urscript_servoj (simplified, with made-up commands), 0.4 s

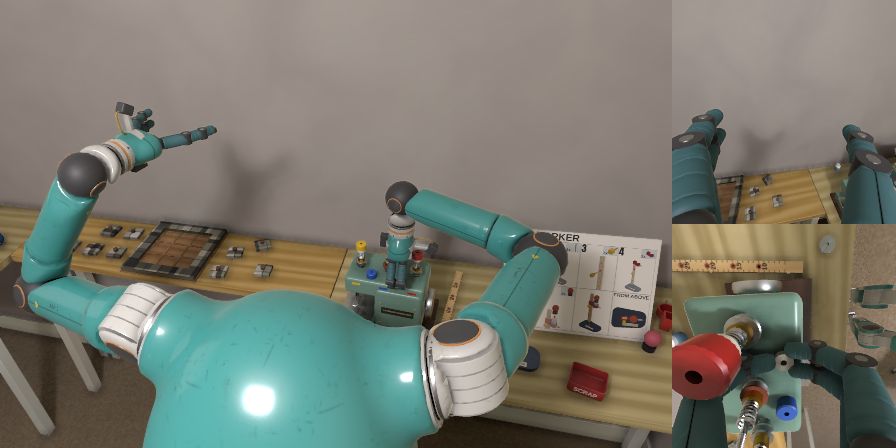R joints 93 47 -66 96 84 -93 -108, 503 -96 160, 0 -1 -100, -100 6 0, 9, tips 0 -16 129, 12 9 130, -12 11 131. L joints 38 71 52 142 -110 84 -55, 416 342 567, 98 -17 -7, -17 -99 -2, 126, tips 0 75 145, 12 -74 147, -12 -74 147. Torso joints 429. Base. Camera -401 -199 985, 78 22 -59, 24 -97 -4
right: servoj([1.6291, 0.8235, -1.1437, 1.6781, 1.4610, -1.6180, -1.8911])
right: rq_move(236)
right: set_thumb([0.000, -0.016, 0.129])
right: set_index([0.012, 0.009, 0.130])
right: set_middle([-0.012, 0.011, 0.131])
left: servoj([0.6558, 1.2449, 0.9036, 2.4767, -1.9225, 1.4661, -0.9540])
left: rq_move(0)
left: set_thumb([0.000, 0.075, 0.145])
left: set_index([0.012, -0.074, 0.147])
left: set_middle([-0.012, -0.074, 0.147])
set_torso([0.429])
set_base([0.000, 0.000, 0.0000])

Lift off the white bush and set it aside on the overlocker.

right: servoj([1.6264, 0.8232, -1.1441, 1.6781, 1.4588, -1.6161, -1.8913])
right: rq_move(223)
right: set_thumb([0.000, -0.020, 0.130])
right: set_index([0.012, 0.013, 0.130])
right: set_middle([-0.012, 0.015, 0.131])
